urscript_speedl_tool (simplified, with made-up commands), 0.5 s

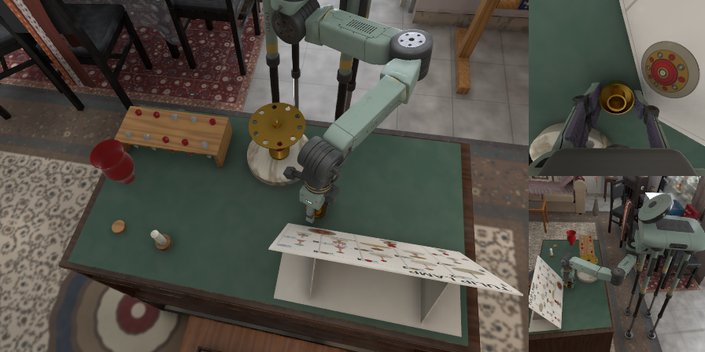R 56 874 376, 0 100 0, -52 1 -85, 51. Base. Camera 920, -8 88 48, 100 9 0

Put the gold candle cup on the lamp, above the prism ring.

speedl(in_tool([-0.038, -0.026, -0.173, -0.01, 0.00, -0.55]), a=5)
rq_move(158)
set_base([0.000, 0.000, 0.000])
